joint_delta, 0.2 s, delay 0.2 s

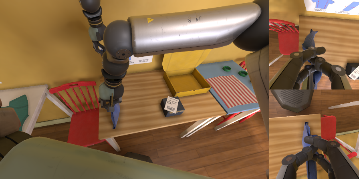R joints 112 -3 -91 107 -65 19 94, 334 173 278, -8 24 -97, -37 89 25, 0, tips 0 -1 141, 23 -12 139, 0 14 150, -23 -6 143. L joints 135 32 -131 88 -74 29 -110, 612 288 360, 14 4 -99, 37 -93 1, 0, tips 0 -1 141, 23 14 139, 0 -15 150, -23 7 141. Torso joints 744. Base. Head 11 52. Camera 129 17 684, 60 12 -79, 20 -98 0

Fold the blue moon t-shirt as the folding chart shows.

R493520489516498494491500t500521485i500500500m500471487r500493496 L480477507481505506510500t500481487i500500500m500529487r500503498 B500500500 E499500
